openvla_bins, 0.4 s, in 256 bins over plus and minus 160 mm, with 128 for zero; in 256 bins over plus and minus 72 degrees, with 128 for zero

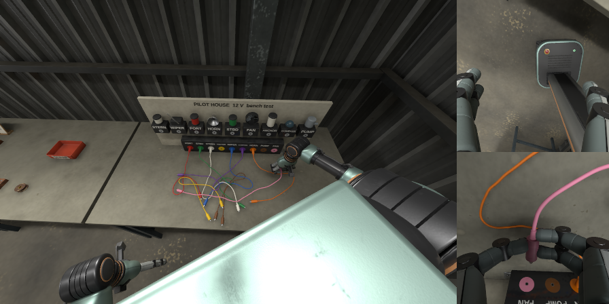R 276 100 812, -1 52 86, -100 6 -5, 6, tips 0 -13 128, 12 10 130, -12 10 130. L -302 413 524, 1 59 80, 93 -29 20, 126, tips 0 75 145, 12 -74 147, -12 -74 147. Base. Head -26 53. Camera 799, 0 -60 -80

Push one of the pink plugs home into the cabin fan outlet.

132 89 193 127 128 128 0 128 128 128 128 128 128 128 128 128 128 128 128 128 128 128 255 128 128 128 128 128 128 128 128 128 128 128 128 128 128
